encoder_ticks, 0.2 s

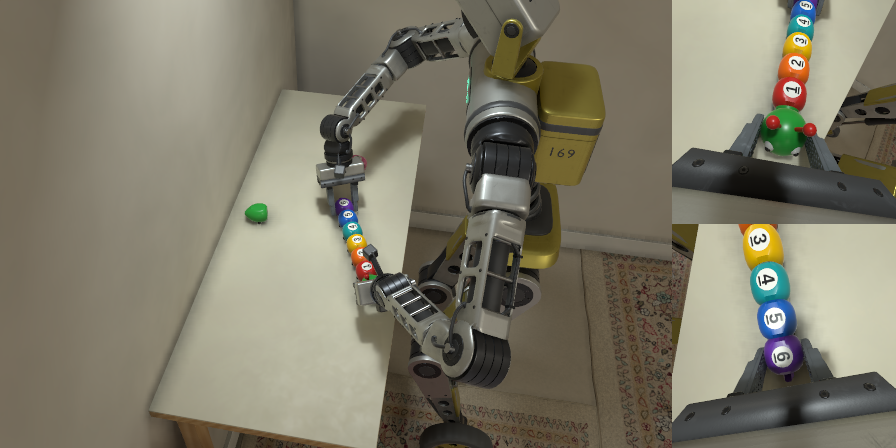R joints 52 37 -87 95 -104 62 -60, 358 -85 761, -15 32 -94, 91 42 0, 47. L joints 2 67 -60 121 -136 23 -15, 252 154 764, 26 -60 -76, -92 -40 0, 55. Torso joints 448. Base. Camera 180 1029 1898, 12 -68 -73, -98 -18 0
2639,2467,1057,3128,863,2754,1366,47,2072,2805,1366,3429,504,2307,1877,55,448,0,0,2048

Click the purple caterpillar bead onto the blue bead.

2633,2447,1054,3134,858,2745,1385,34,2082,2768,1370,3422,496,2326,1881,42,447,0,0,2048
